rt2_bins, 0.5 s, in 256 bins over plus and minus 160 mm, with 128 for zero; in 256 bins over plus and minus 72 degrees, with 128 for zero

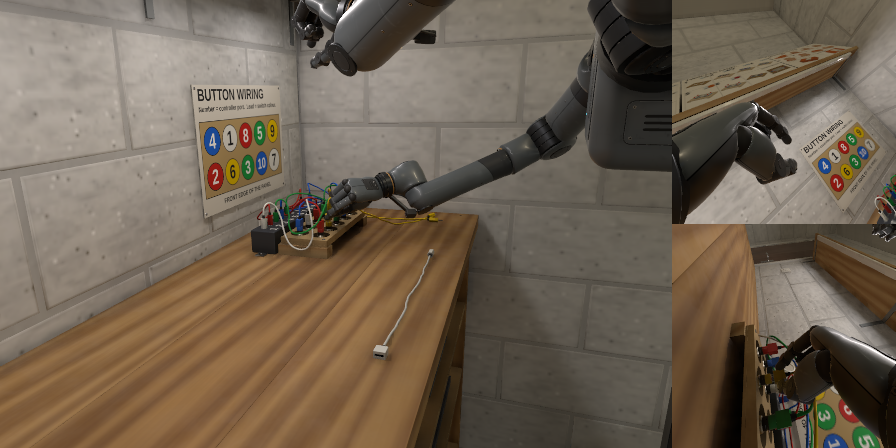R 659 -174 938, 78 20 -59, 12 88 46, 0, tips 11 36 122, 25 60 125, 6 45 63, -14 43 56. L 536 125 1294, 71 -41 -57, -49 29 -82, 12, tips 17 -27 123, 25 -66 125, 6 -43 74, -13 -40 66. Base. Camera 152 840 1226, 42 -87 -27, -90 -43 -2

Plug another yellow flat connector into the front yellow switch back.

0 129 128 123 132 130 128 255 129 128 128 128 128 128 128 128 128 128 128 128 128 128 128 128 128 128 223 128 128 128 128 128 128 128 128 128 128 128 128 128 128 128
